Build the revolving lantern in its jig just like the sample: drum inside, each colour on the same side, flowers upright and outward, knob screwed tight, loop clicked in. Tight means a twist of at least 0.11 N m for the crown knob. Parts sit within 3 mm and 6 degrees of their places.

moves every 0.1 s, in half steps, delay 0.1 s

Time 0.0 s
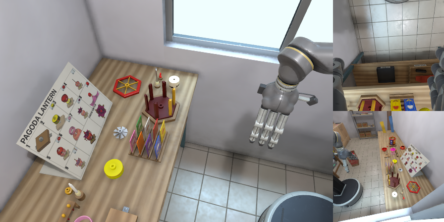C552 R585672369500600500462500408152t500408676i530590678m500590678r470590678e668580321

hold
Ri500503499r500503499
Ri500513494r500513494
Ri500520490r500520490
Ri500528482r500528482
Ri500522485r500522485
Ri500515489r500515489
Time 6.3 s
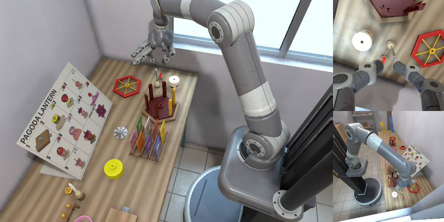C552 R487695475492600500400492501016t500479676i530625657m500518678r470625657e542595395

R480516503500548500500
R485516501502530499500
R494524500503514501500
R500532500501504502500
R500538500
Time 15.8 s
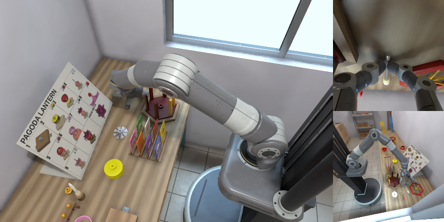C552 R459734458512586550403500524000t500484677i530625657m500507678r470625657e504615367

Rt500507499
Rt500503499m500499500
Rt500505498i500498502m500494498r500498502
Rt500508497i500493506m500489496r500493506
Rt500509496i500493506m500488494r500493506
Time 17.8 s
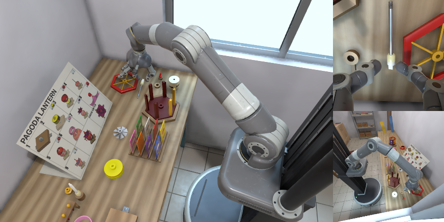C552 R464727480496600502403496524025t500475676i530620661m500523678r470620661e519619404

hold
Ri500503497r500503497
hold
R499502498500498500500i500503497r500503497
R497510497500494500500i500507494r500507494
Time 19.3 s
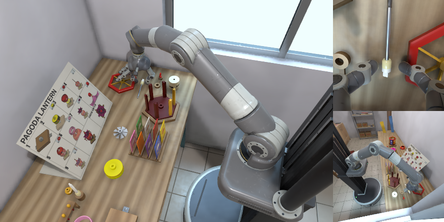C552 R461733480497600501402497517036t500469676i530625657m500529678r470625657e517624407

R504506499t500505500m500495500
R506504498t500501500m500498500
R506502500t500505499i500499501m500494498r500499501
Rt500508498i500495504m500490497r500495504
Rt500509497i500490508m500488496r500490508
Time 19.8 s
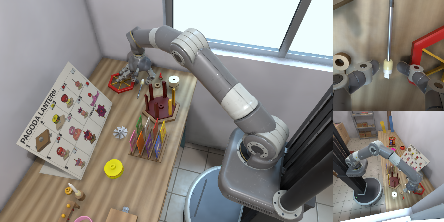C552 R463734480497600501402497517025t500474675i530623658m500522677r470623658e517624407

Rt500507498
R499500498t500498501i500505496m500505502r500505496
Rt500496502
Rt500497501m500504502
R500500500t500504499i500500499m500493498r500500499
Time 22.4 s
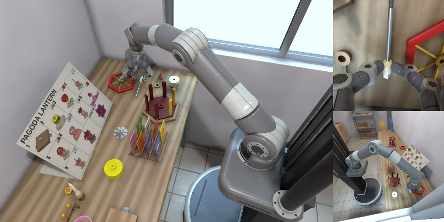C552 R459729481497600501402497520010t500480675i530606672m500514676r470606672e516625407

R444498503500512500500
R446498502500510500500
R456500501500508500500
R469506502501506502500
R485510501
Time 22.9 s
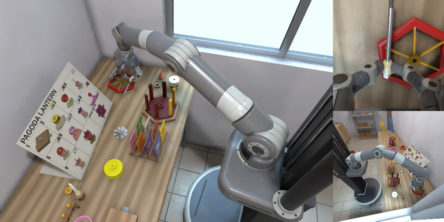C552 R445729481497600501404497529010t500480675i530606672m500514676r470606672e510636409

R496510501t500507498i500501499m500490496
R498506501t500502499i500501500m500497499r500501500
Rt500499500m500501500
Rt500498500m500502500
Rt500497500m500503500r500500501
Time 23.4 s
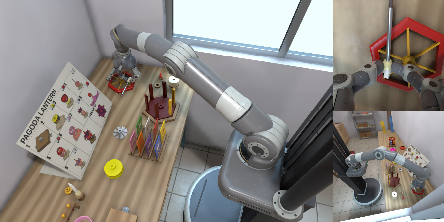C552 R444731482497600501405496530013t500479675i530605672m500516677r470606672e510637409

hold
Ri500506496m500504500r500506496
Rt500498500i500511492m500504501r500510493
R499498498i500513490m500504501r500507495
R501490497i500512491m500503501r500511491
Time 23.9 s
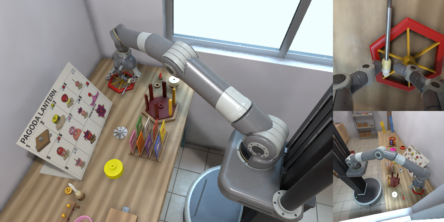C552 R444731481496600501405496530020t500476675i530613666m500520677r470612668e510637409

R500482494502502499500t500503501i500510492m500498501r500512490
R495484480509502501500m500497501
R489492462518502502500m500496501
R484498442527504503500t500502500m500497499r500501499
R482500430534504505500t500506498i500497502m500491497r500498502
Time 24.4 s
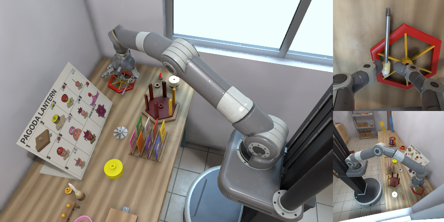C552 R443728476495599510405492531016t500479676i530625657m500519678r470625657e508625397

R482500426534504505500t500501500i500499500m500499500r500500499
R482500430531504504500i500501499m500501501r500501499e480466388
R486502448524502502500i500503497
R491502467517502500500i500503497
R497500486i500505496r500504497
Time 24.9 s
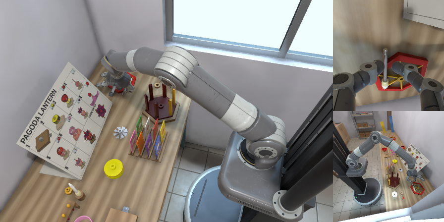C552 R438728459492593536407480531013t500480676i530620661m500517678r470622659e504616372

Ri500503497
Rr500502498
Ri500505496
Ri500503497
R504506501503498501500
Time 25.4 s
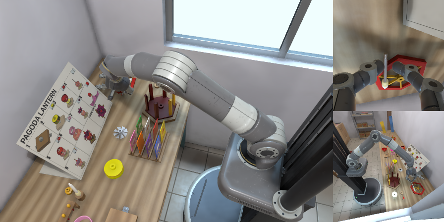C552 R438728458493592538407480531013t500480676i530620661m500517678r470625656e504616371

R509512501504498501500i500505496
R504516501i500503497
R500518500
R498516501i500505496
R498512501i500503497
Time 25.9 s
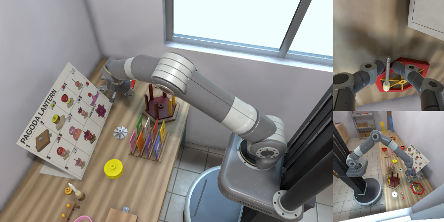C552 R438732459492591540407479530013t500480676i530619662m500517678r470625656e503618371

R500508500
Ri500505496
Rt500504500m500496500
Rt500504500m500495500
Rt500504500m500495500
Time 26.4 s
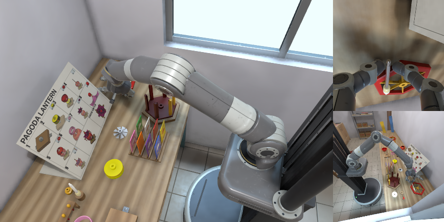C552 R438733459492591540407479530010t500482676i530622660m500516678r470625656e503618371

Rt500504500m500495500
Rt500499500i500502498m500499499
Rt500504498i500500499m500491496r500497503
Rt500509496i500496503m500484492r500493506
Rt500513495i500493506m500480491r500493506
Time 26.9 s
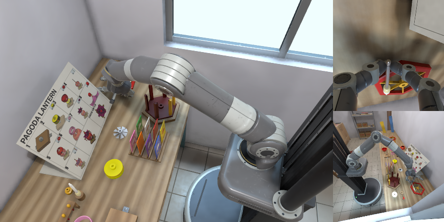C552 R438733459492591540407479530004t500484675i530621660m500512678r470624657e503618371

Rt500510496i500493505m500485493r500493506
Rt500506498i500494504m500491497r500492506
Rt500505498i500495504m500493497r500492506
Ri500492505r500492506
Rr500492505
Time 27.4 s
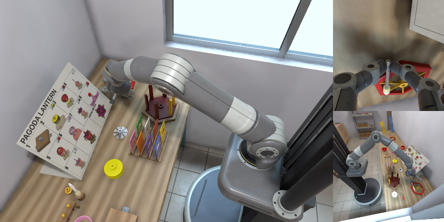C552 R438734459492591540407479530003t500485675i530610669m500511678r470612667e503618371

Ri500495503
Ri500496502r500497502
R500498500i500496502r500496502
R500492500
R502484499i500496502r500497501
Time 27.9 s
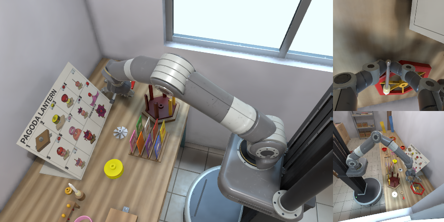C552 R438733459492591540407479530003t500485675i530601674m500512678r470603673e503618371

R506480498r500497502
R510476499i500497501m500492497r500496502
R520464495
R531456491i500497501r500498501
R529462492i500497501r500498500
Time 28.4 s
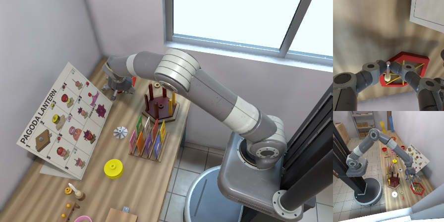C552 R442726458492591540407479529003t500485675i530598675m500512678r470598675e506613370

R520474495499500498500
R509488497m500491497r500498501
R504496499r500498501
Rt500506498
Rm500490496
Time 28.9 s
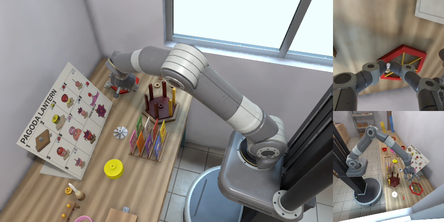C552 R445721456492591540407479529003t500485675i530595676m500511678r470596676e510608368

Rt500507498m500489496
R501492504t500507497
R501484510t500508497m500488495
R504476518
R506474523
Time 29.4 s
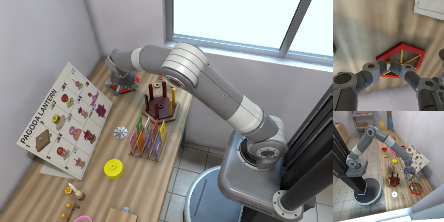C552 R446718459492591540407479529002t500485675i530595676m500511678r470595676e511607369

R506472528m500487495
R505470532m500487494
R506474536t500509496m500486494
R507478538
R506482540489494498500
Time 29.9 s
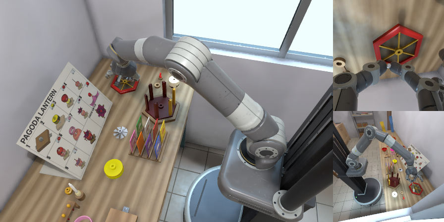C552 R448711468492592540407480529002t500486675i530595676m500511678r470595676e513606374

R506484542475488496500m500485493
R509488548467486497500t500510496m500483492
R506492542463484498500t500512495m500481491
R506494534468486499500
R504498530474490499500
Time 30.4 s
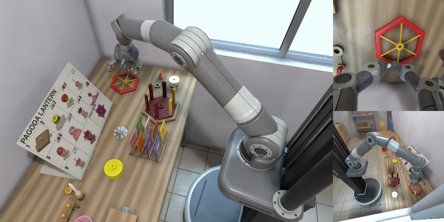C552 R449708477492599515403489522002t500486675i530595676m500511678r470595676e516612392

R503500520480492498500m500480491
R503502514487494498500
hold
R501500502
hold
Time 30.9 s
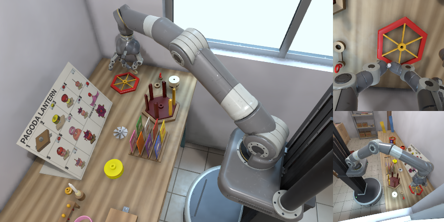C552 R450708481493600501402493518001t500486675i530595676m500511678r470595676e516622405

hold
R501488497
R503476490
R510456480498500501500
R518442468494500500500
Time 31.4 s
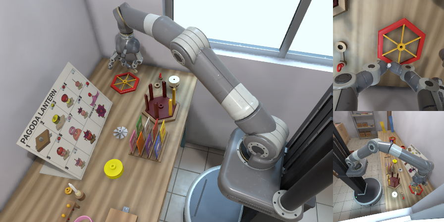C552 R451703479493600501402493518001t500486675i530595676m500511678r470595676e518618403

R536432458488502502500
R552432448482502504500
R560432443476502504500
R563432439474502505500
R565436439472502506500
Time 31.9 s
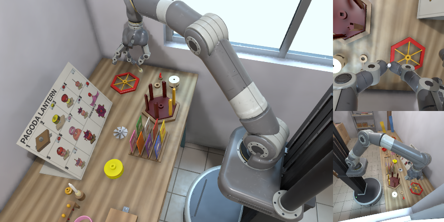C552 R464685464488598485403491521001t500486675i530595676m500511678r470595676e531602396

R567438438472502506500
R568446435468504505500
R570454433466504506500
R566470434469502507500e542472481
R556486438470502506500
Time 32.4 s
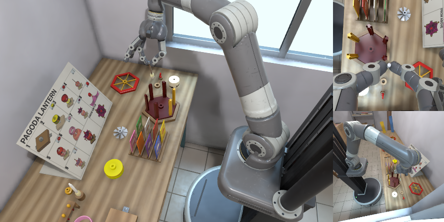C552 R483671446480590461404490526001t500486675i530595676m500511678r470595676e546591390

R541504447476502504500
R530514464482502502500
R518520479
R507522491496500499500
R501516497
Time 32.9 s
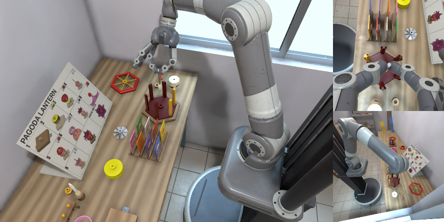C552 R490674437477583450405491529001t500486675i530595676m500511678r470595676e550588388

hold
hold
hold
R500506500498506501500
R502516499498516501500
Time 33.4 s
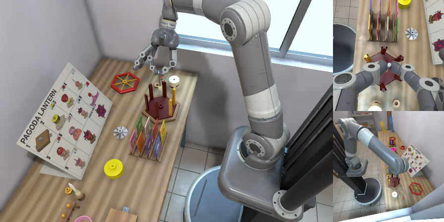C552 R490676437476583449405491531001t500486675i530595676m500511678r470595676e550589389

R504532499498530501500
R505544496496542501500
R508558497497552503500
R508564497497558503500
R507558495497552503500
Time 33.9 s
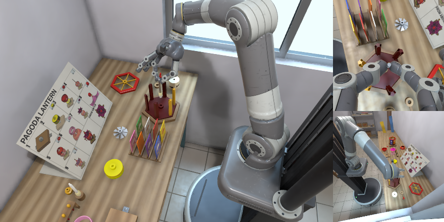C552 R490689436456580460425492566001t500486675i530595676m500511678r470595676e554586384

R505548496499542503500
R504536499501526502500
R502526499503510501500
R500514500
hold
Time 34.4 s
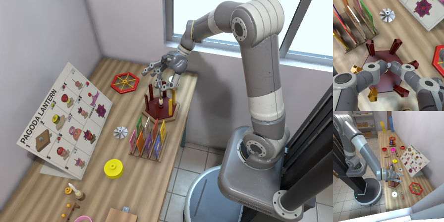C552 R491698436448580470441491580001t500486675i530595676m500511678r470595676e555585382

hold
hold
R500504500
R500510500498500501500
R500512500
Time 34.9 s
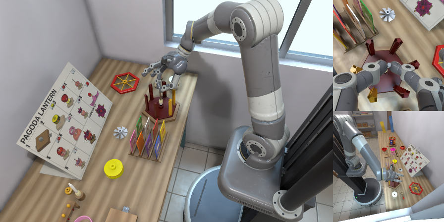C552 R491699436447579469441492580001t500486675i530595676m500511678r470595676e554585383

R500510500
R500510500
R500510500
R501510502
R501508502
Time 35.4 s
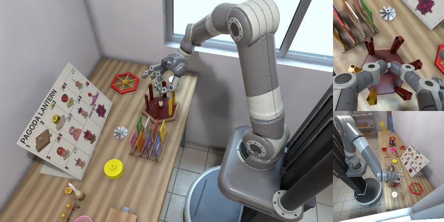C552 R491702436447579469441492580001t500486675i530595676m500511678r470595676e553586385

R500508500
R500508500
R502506499
hold
R500500500
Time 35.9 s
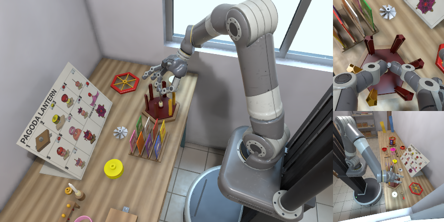C552 R491703436447579469441492580001t500486675i530595676m500511678r470595676e553586385

R500496500
hold
hold
R500496500t500509496m500485493
R500494500t500503499m500495498
R500488500t500499500m500501500
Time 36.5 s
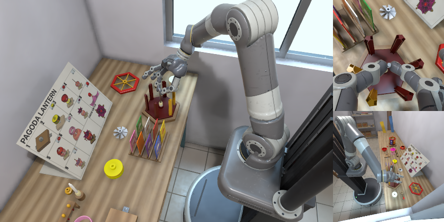C552 R491703436447579469441492580002t500486675i530595676m500511678r470595676e553586385

R500482500t500498500m500502500
R503466501t500497500m500503500
R505454507503500497500t500500499m500499500
R511462519507500491500t500495500i500505497m500505500r500505497
R520478538512502485500t500487500i500516492m500513499r500516491
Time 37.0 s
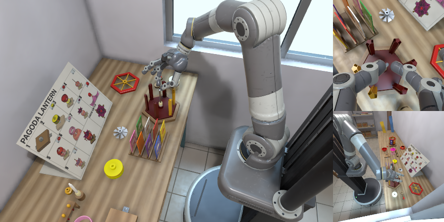C552 R492694438450582472441491580007t500483675i530595676m500514679r470596676e556584381

R528492560518502474500t500478501i500517491m500522500r500517491
R533500575524502466500t500473501i500520487m500527500r500516490
R531508580527502463500t500480500i500514489m500520500r500514490
R526520578529502462500i500512491r500512491
R522538569525502468500i500507494r500509493
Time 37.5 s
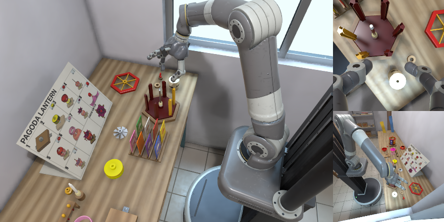C552 R501695458476597492440492580063t500456676i530621660m500543678r470620661e551586381

R521558558521502476500r500505496
R519570553517502481500t500499500e448530521
R517572547514502485500i500505496
R512558534511500488500i500505496
R509536520508500493500
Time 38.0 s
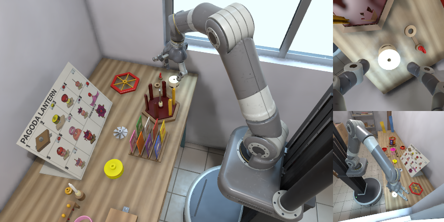C552 R506712472493600505440492579067t500454676i530622659m500544678r470625657e539593388

R505516509505500496500
hold
R498502501
hold
hold
R500508500
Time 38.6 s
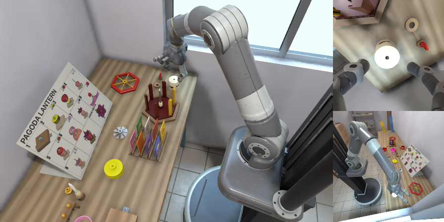C552 R506714473495600507440491579067t500454676i530624657m500544678r470625657e537594388

R500518500
R498528501
R499534503
R501536502
R502534499
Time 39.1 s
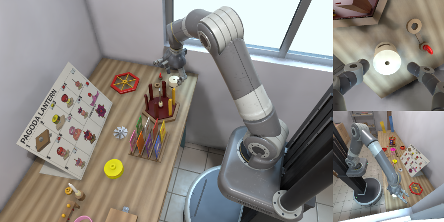C552 R506721474495600507439492579067t500454676i530624657m500544678r470625657e535597391

R501524497
R500516500t500504500m500496500
R500510500t500512500m500488500
R500506500m500488500
Rt500503500m500498500
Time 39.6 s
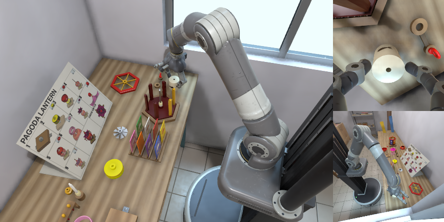C552 R506726474495600507440492579052t500461676i530624657m500537678r470625657e534599393

Rt500502500i500499501m500495499r500499501
Rt500505498i500496504m500489497r500495504
Rt500509498i500492507m500484496r500491507
R500498500i500491507m500486497r500492507
R500490500t500511498i500492506m500485497r500492506
R500478500i500492506r500492506
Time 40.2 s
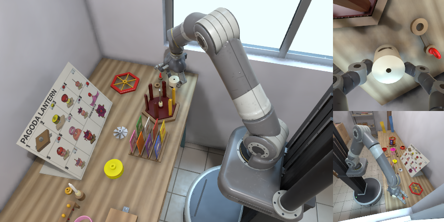C552 R506726474495600507440491579051t500461676i530616664m500535678r470617664e534598392

R500468500i500492505r500492506
R499458498t500510498i500492505r500492505
R494440489500504500500i500493504
R490424478500508500500i500493504r500497501
R486408467500510500500i500493504r500496502
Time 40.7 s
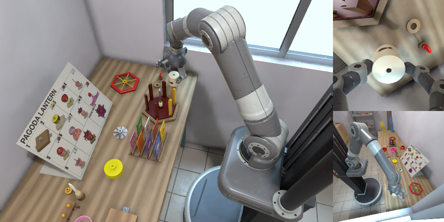C552 R506713472495600507441491580050t500462676i530605671m500536678r470605672e539592386

R483400457497514499500i500494503r500494503
R479400448497516499500i500496502r500493504
R475404441499518498500
R471420432499518498500i500497501r500496502
R469442424497520499500
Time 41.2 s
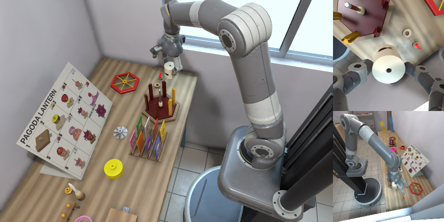C552 R500687459495600508454490588050t500462676i530598675m500536678r470598675e550583371

R464466417497522499500
R462482416499524498500i500498501r500499500
R464496428499522498500
R472506446497516499500r500498500
R485516469498508501500
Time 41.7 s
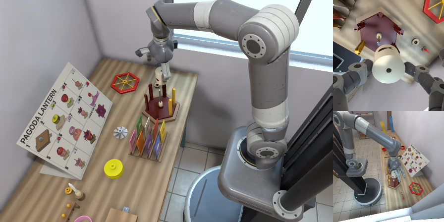C552 R491680439498600509471491595050t500462676i530595676m500536678r470596676e556581363

R493522487
R499516496
hold
hold
hold
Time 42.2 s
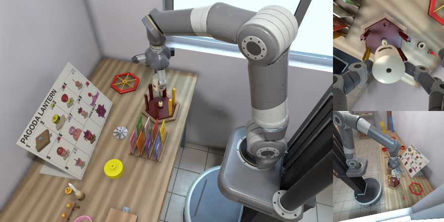C552 R489684435498600508474491596050t500462676i530594677m500536678r470594676e555581363

R500506500497502499500
R501512502
R499516503
R500516500
R500520500
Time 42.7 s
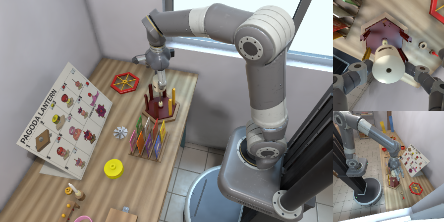C552 R489686435498600507475493597050t500462676i530594677m500536678r470594676e553581363

R500526500
R500542500
R500560500
R500572500
R502574499e462514505
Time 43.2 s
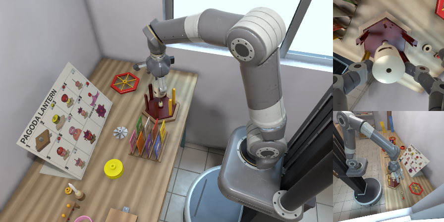C552 R489698435499600507475493597050t500462676i530594677m500536678r470594676e547584365

R502562499
R499548498
R500532500
R500520500
hold
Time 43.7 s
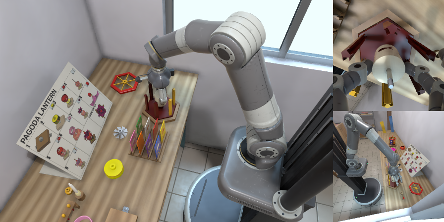C552 R489712435498600507475493597050t500462676i530594677m500536678r470594676e540587367

R500502500
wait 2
Rt500507499i500502499m500489498r500502499
Rt500493504i500510495m500504503r500510496
Rt500469506i500517491m500526505r500520489
Rt500455502i500522487m500549501r500523486
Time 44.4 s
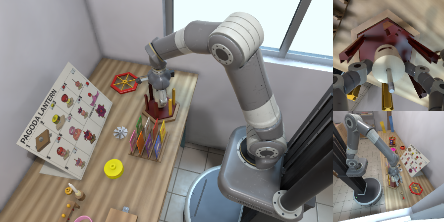C552 R489713435498600507475493597064t500454679i530603673m500542681r470603672e540587367

Rt500454497i500520486m500544498r500518487
Rt500469494r500513490
Rt500485496m500514496r500508494
Rt500493498i500505496m500508498
hold
